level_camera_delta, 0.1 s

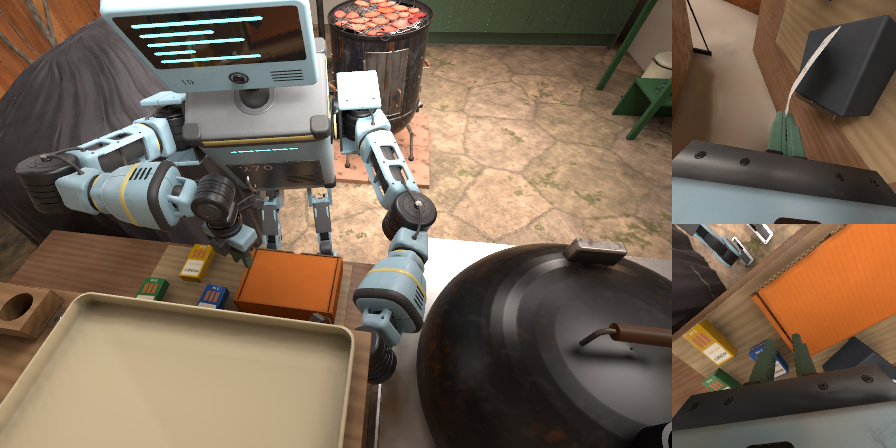R -257 660 428, 0 100 -2, 87 -1 -49, 23. L -157 653 137, -88 45 -16, 44 90 9, 0. Base. Camera 1642, -4 78 62, 100 5 0

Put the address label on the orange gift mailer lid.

R500500500 L504482521500516501501 B500500500
